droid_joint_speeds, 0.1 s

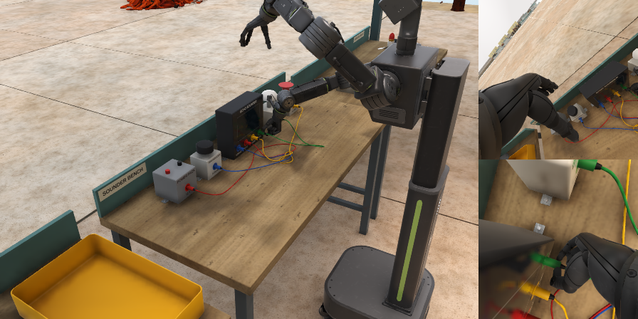R joints 62 15 -83 61 56 -56 163, 640 -13 43, 47 68 -56, -5 -62 -79, 6, tips 11 25 90, 15 51 92, 5 38 53, -9 36 47, -18 35 42. L joints -29 138 56 93 108 -73 43, 529 213 535, 0 0 -100, -100 0 0, 81, tips 13 10 103, 18 -89 104, 3 -90 105, -11 -90 102, -24 -88 86. Torso joints 795. Base. Camera -290 1558 973, 49 -71 -50, -84 -55 -3

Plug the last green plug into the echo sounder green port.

[0.13, 0.43, -0.07, 0.91, -0.01, -0.42, -0.10, 0.77, 0.005, -0.057, 0.006, -0.007, 0.060, -0.004, 0.000, -0.005, 0.031, 0.001, -0.006, 0.016, -0.004, -0.010, 0.026, 0.00, 0.00, 0.00, 0.00, 0.00, 0.00, 0.00, 0.00, 0.000, 0.000, 0.000, 0.000, 0.000, 0.000, 0.000, 0.000, 0.000, 0.000, 0.000, 0.000, 0.000, 0.000, 0.000, 0.000, 0.000, 0.000, 0.00]
